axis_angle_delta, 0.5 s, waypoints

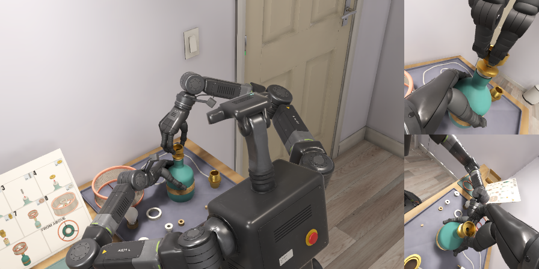R 495 -25 967, 0 -1 -100, -11 99 -1, 33, tips 14 22 124, 24 71 125, 6 70 125, -10 41 64, -22 40 58. L 492 -32 837, -40 -71 -58, -86 51 -1, 96, tips 16 13 122, 23 -106 124, 4 -97 126, -12 -96 122, -28 -97 106. Base. Camera -534 694 1910, 63 -51 -58, -65 -76 -3

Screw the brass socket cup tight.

right position: 0.0 -0.1 0.0; rotation: 0.00 0.00 -1.00 60.4; gripper: 1.7; thumb: 0.3 1.7 -0.4; index: -0.1 -1.0 -0.2; middle: -0.1 -0.9 -0.3; ring: 0.0 0.0 -0.5; little: 0.1 0.0 -0.4
left position: 0.2 0.0 -0.1; rotation: 0.02 0.90 0.44 0.4; gripper: 8.4; thumb: -0.3 -0.6 0.1; index: -0.2 0.8 0.2; middle: 0.1 0.5 0.0; ring: 0.0 0.2 0.0; little: 0.0 0.0 0.0
base: 0.0 0.0 0.0
